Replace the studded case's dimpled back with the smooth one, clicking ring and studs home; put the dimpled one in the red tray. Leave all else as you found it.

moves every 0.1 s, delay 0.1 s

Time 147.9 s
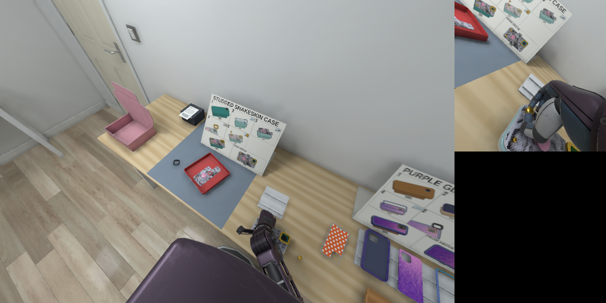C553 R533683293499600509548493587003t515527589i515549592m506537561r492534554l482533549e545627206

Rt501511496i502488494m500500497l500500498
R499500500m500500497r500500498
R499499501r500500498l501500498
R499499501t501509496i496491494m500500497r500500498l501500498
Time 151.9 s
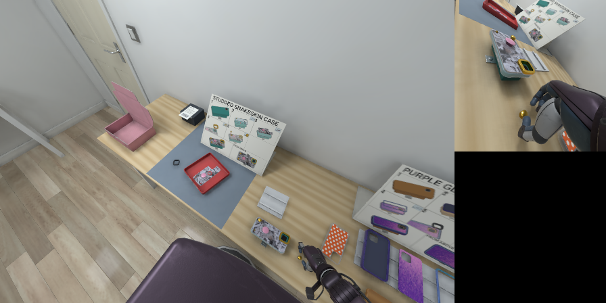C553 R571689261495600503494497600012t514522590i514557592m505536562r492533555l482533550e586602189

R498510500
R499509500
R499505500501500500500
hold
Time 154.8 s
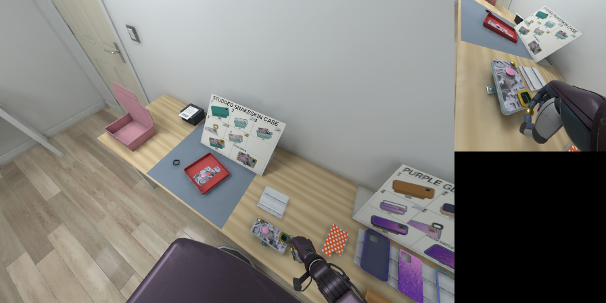C553 R553677270495600504494496600004t515526590i515548592m506537555r492535548l482535544e582607191

R452499526
R454499524
R458501522
R469506516
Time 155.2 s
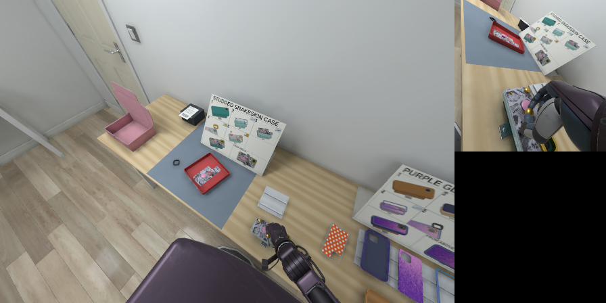C553 R533676281494600504494496600004t514526590i515548592m506537555r492535548l482535544e569619200

R481510510
R492508504
hold
hold
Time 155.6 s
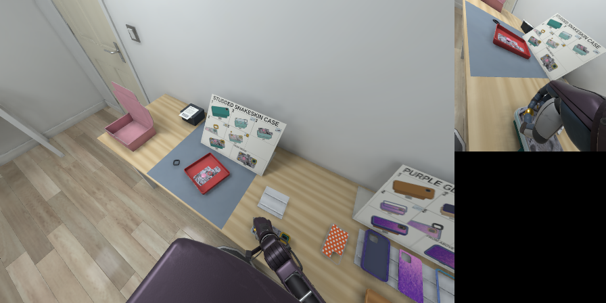C553 R527680284495600503494496600004t514526590i515548592m506537555r492535548l482535544e564621203

hold
hold
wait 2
R499502502
R498505502
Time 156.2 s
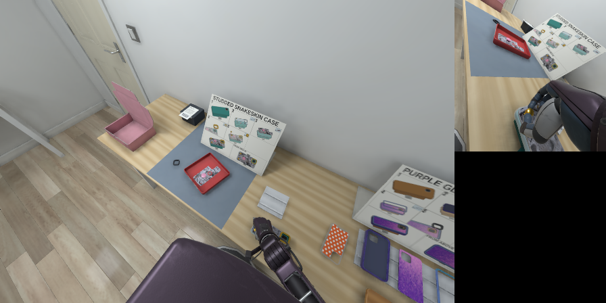C553 R527680284494600504494496600004t514526590i515548592m506537555r492535548l482535544e564621203

R498505502
R499505501
R500504501
R500503500
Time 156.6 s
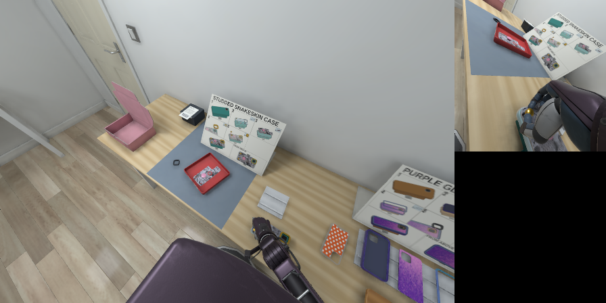C553 R526682285494600504494496600004t514526591i515548592m506537555r492535548l482535544e563622204

hold
hold
Rt500502499i500498499
Rt500500501i500499500
R499500501t500498500i500502500
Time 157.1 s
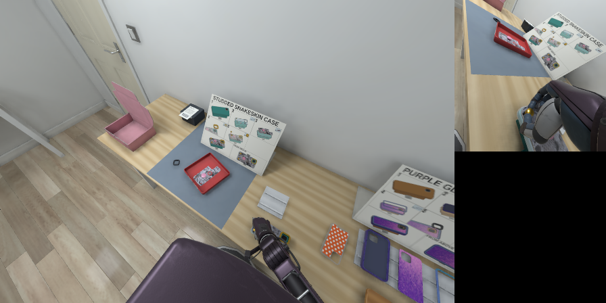C553 R526682285494600504494496600004t514526591i515548592m506537555r492535548l482535544e563622203

R499499501t500495501i500504500
R500493501501501500500t500493500i499510499m500500502r500500502l500500501e504498500
R500488503503501500500m500499504r500498503l500500502
R499491508t500500499i499505499m500499506r500499505l500498504
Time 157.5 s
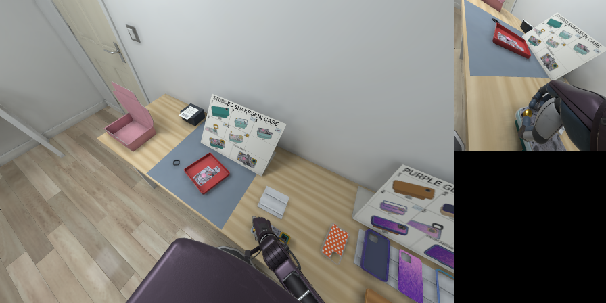C553 R526679285495600506495494600015t514519591i515556592m506537556r492535550l482535545e564621203

R497499512i500501500l500499503
R497505510m500500504
R498510505r500500502l500500501
R499512501l500500501
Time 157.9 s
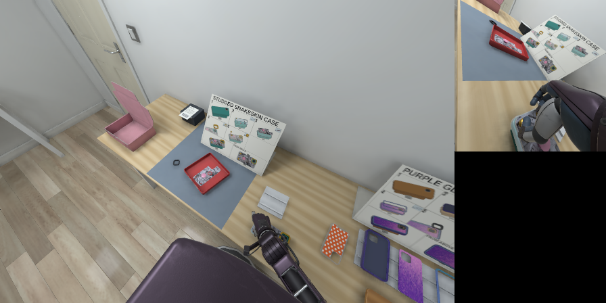C553 R526680289494600506495493600013t514521589i514557592m506536562r492534554l482534548e563622206

R500515500t501501501r500500502l500500501
R500514502l501499502
R500511503t502498505
R501501503
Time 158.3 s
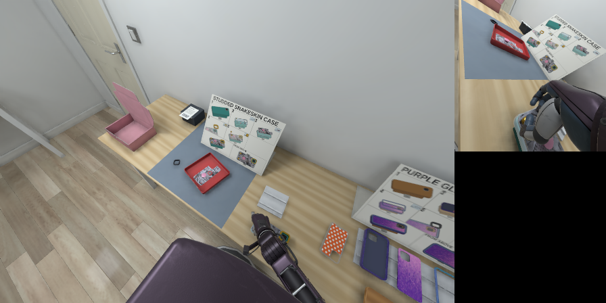C553 R526681289495600506495493600010t513524585i514557592m506536562r492534555l482533550e563623208

R501493502t502496507
R501493495t502496505
R502498486t501498502
R502507488t500501500
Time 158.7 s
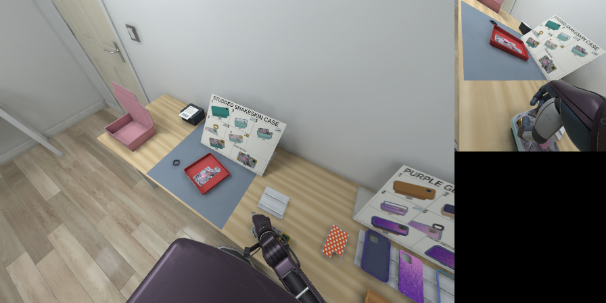C553 R526679285495600506495494600014t515520592i514557592m506536562r492534556l482532550e564621202

R500512495t499501499
R499509501
hold
hold
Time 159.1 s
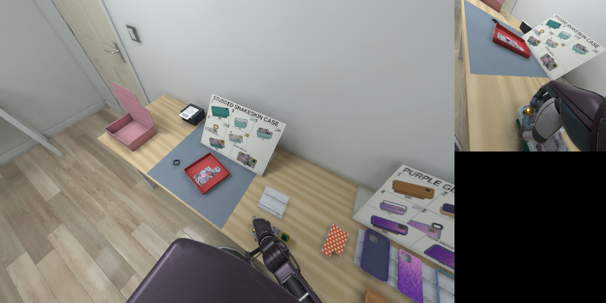C553 R527682284495600506495493600013t515521591i514557592m506536562r492534556l482532550e563622202

Rt500501500
Rt500505500i500495500
hold
Ri500495500
Ri501495500
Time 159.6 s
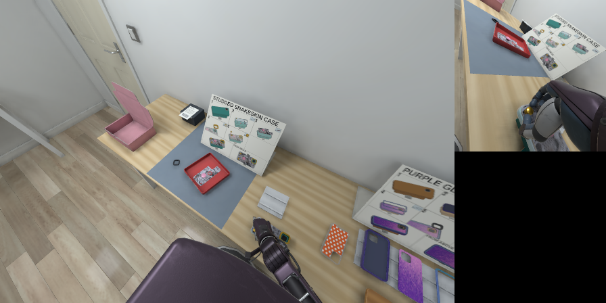C553 R527682284495600506495493600007t515525590i515553592m506536562r492534556l482532550e563622202

Ri501495500
Rt500502500i501495500
R499501500t500501500i500500499
R499501500t500502498i500496497r500500499l500500499
Rt501507496i501492495m500500497r500500497l500500498
Rt501510495i502488494
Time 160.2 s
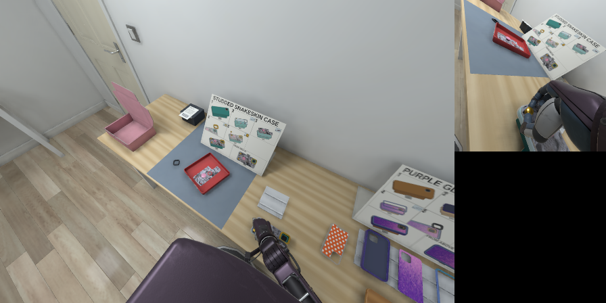C553 R527682284494600506495493600003t514527590i515549591m506536562r492534555l482532549e563622202

Rl501500498
Rt501511495i502488494m500500497r500500498l501500498
Rr500500498
R499500500m500500497r500500498l500500498
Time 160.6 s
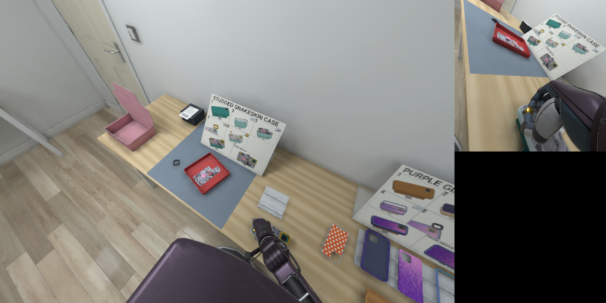C553 R527682284495600506495493600002t515527590i520548592m506537558r492534552l483532547e563622202

R498499500t501511495m500500497r500500498l500500498
R499498501t502509496i496491495r500500498
R499497501t503508497i496493496m500500498r500500498l500501498
Rt504509496i497491494m500501498r500500498
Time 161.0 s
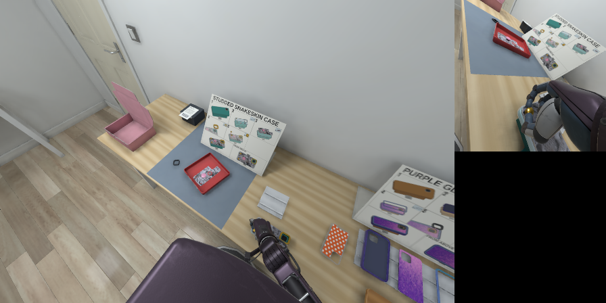C553 R526682284494600506495494600002t513528590i518548593m506537555r492534550l483533545e563622202

Rt504510495
Rt503511494i499489492r499501499l500501499
Rt503513494i498487492m500501499
hold
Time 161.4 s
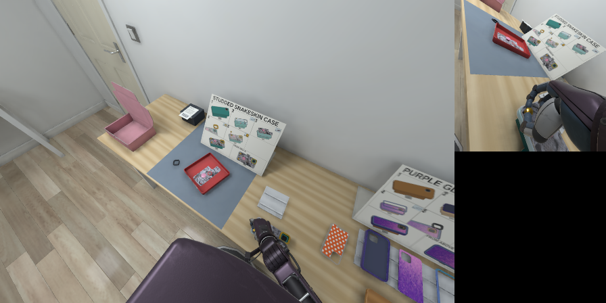C553 R526682284494600506495493600002t514527590i519548592m506538553r492534548l482534543e563622202

hold
R502500500t504510495i502489494r500501499l500501500
R503501500t501504498i502496498r500501500l500501500
Rt498499500i500501500r500499500l500499500
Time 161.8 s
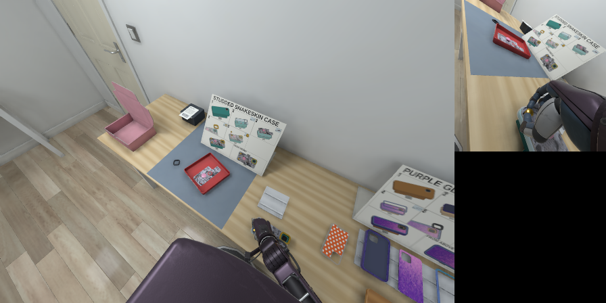C553 R526682284494600506495493600002t516527591i521547593m506538553r491535548l482535543e563622202

R500498500t497496500i496505500r500499500l500499500
R501488500t498494501i499505500
R503478500500501500500t498485500i498518498m500499504r500500503l500500501
R508478498500505502500t499481506i497527505m500500505l501499504
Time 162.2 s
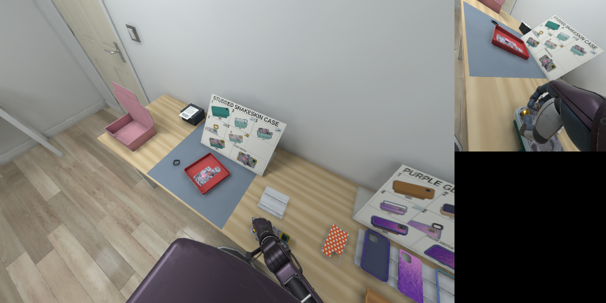C553 R527677284494600507496493600013t513521591i517555593m506538553r492534548l482534543e565621201

R514482495500510505500t500479511i497529511m500500505r500501505
R519487493501513506500t500478511i498523510m500500505r500500504e508493484
R524489492501516507500t501482506i498511505r500500504
R525490491500517507500t500490502i499505501m500499504l500500501
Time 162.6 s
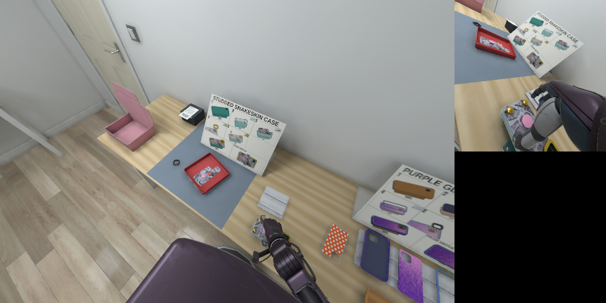C553 R535670281487599509515493599055t513494603i514587604m506537560r492534554l482533547e568618194

R525490491500517507500t500496500i499502500l500500501
R526489491501517507500t499498500r500500501l500500501
R526489491501517507500l500500501
R526490491500518507500l500500502
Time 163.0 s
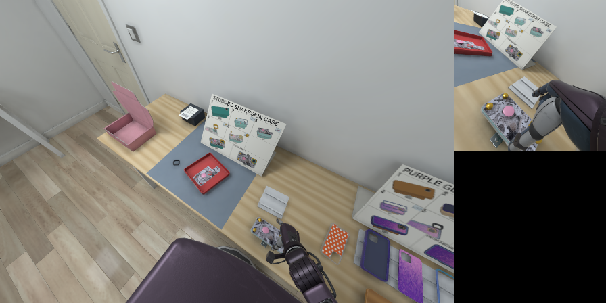C553 R546665277479597515540495591061t512489603i513589604m506537562r492534555l482533548e569614186

R525491491500517507500
R522491492501515506500
R518492493500512505500
R511496496500507503500
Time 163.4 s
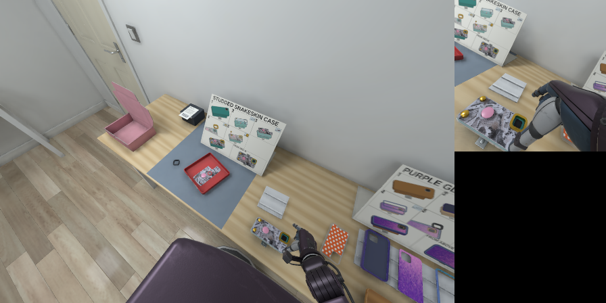C553 R556661273474594520560499580061t512489603i513589604m506537562r492534555l482533550e570611180

R504499500500503501500
hold
hold
hold
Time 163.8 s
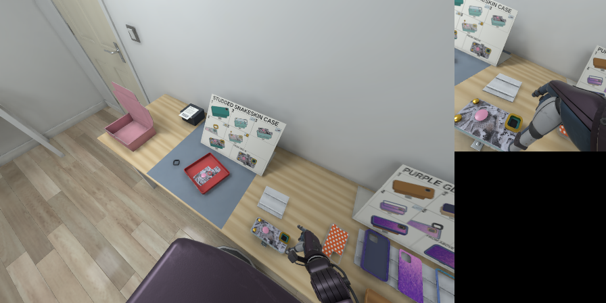C553 R557661273473594521562500578061t512489603i513589604m506537562r492534555l482533550e570610180

R499500500
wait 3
R504492494503499505500e514485491
R508483487507498510500e524471481
R511478483509497512500
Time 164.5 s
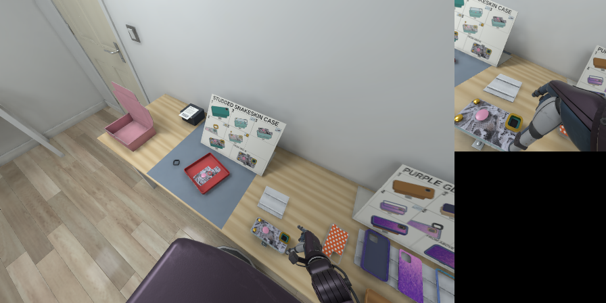C553 R558659271469592524561500579061t512489603i513589604m506537562r492534555l482533550e575604175

R511476483510496513500
R509478485509497512500
R507483488507498510500
R503491494
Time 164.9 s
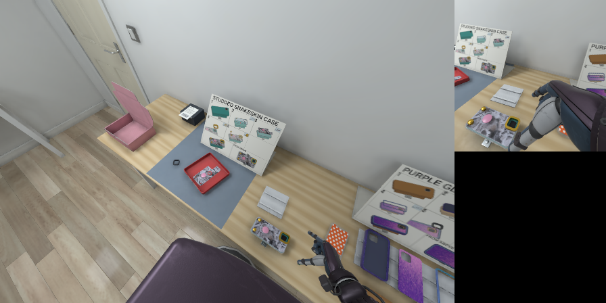C553 R562649264452581534558500582061t512489603i513589604m506537562r492534555l482533550e583589168

hold
hold
hold
hold
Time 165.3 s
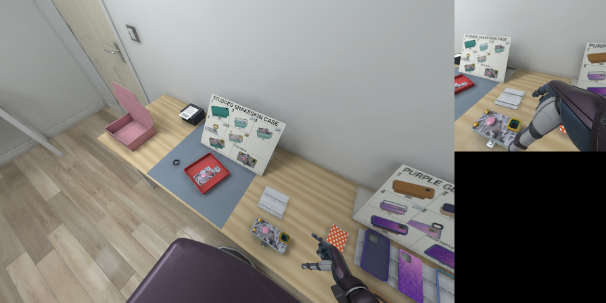C553 R562647263450579535557500582061t512489603i513589604m506537562r492534555l482533550e584588168

hold
hold
hold
hold
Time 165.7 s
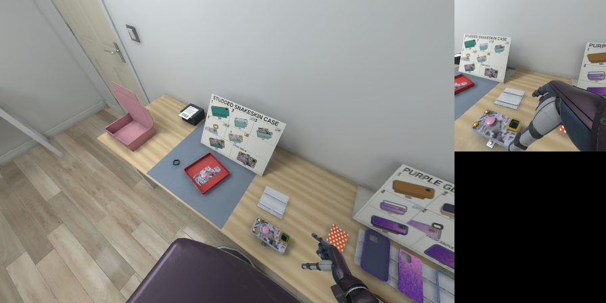C553 R562647263450579535557500582061t512489603i513589604m506537562r492534555l482533550e584588168

hold
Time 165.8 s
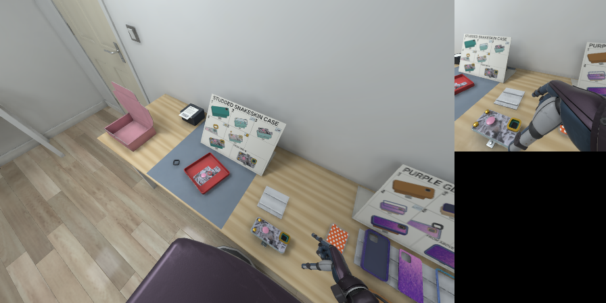C553 R562647263450579535557500582061t512489603i513589604m506537562r492534555l482533550e584588168

hold
hold
hold
hold
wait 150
done
